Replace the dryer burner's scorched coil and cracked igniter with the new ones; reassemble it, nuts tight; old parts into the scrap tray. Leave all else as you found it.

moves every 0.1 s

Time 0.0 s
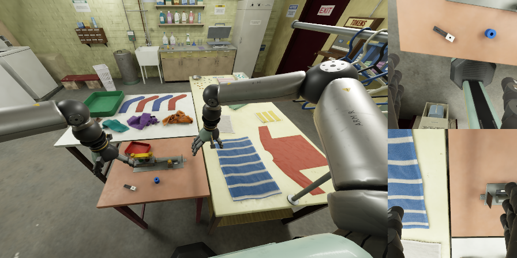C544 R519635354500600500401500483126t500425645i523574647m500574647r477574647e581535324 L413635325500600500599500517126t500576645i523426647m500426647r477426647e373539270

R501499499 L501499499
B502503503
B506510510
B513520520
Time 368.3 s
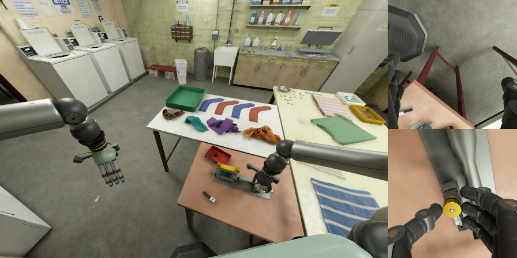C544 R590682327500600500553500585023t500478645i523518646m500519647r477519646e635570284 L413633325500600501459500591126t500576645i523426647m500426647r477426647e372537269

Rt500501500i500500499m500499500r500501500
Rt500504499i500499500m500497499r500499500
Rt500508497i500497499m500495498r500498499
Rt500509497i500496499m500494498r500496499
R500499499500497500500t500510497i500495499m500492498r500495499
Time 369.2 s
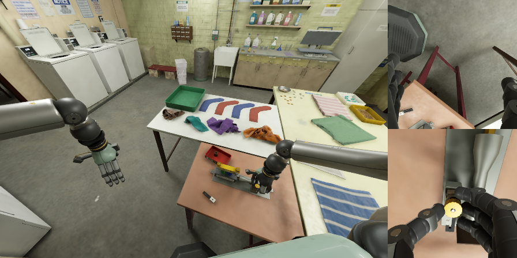C544 R590682327500600500506500600019t500482644i523512645m500518647r477512645e635569284 L413633325500600501458500591126t500576645i523426647m500426647r477426647e372537269

R500499500500449500500i500499500
R500499500500448500500t500509497
R500499500500448500500
R500499500500449500500e498496505
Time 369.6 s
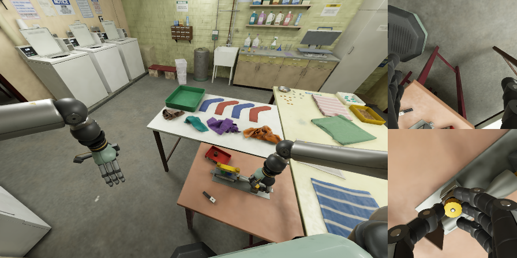C544 R590682327500600500434500576019t500482644i523511645m500518647r477512644e635569285 L413633325500600501458500591126t500576645i523426647m500426647r477426647e372537269

R499499499500449500500t500508497
R499499499500448500500
R499499499500448500500
R499499499500448500500
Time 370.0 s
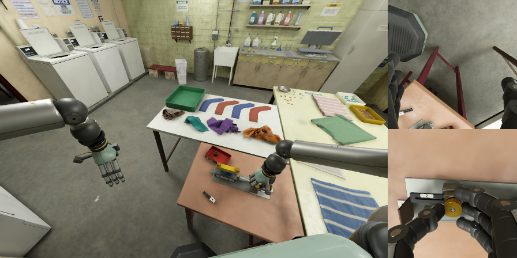C544 R590682327500600500400500510019t500482644i523511645m500518647r477512644e634567285 L413633325500600500459500591126t500576645i523426647m500426647r477426647e372537269

R499499499500447500500t500507498r500500501
R499499499500449500500e498498504
R499499499500448500500
R499499499500447500500t500507498i500501501m500491498
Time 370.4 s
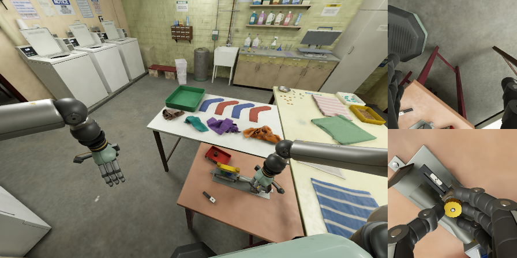C544 R590682327500600500422500437019t500482645i523511645m500518647r477512645e634567286 L413633325500600501459500591126t500576645i523426647m500426647r477426647e372537269

R500500498500448500500t500506498m500493498r500501500e498498504
R500499498500449500500t500504499i500502501
R500499499500448500500t500503499m500494498r500502500
R500500499500449500500t500502499i500502500
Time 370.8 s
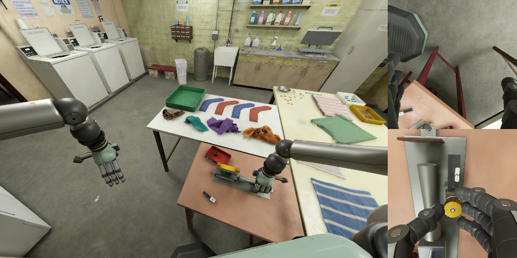C544 R590682327500600500488500401019t500481645i523512646m500518647r477513645e634566286 L413633325500600501459500591126t500576645i523426647m500426647r477426647e372537269

R500500498501448500500r500502500e498496504
R500499499501448500500
R500499499500448500500t500506498i500499500m500493498r500499500
R499499499500449500500t500510497i500497500m500491498r500497500
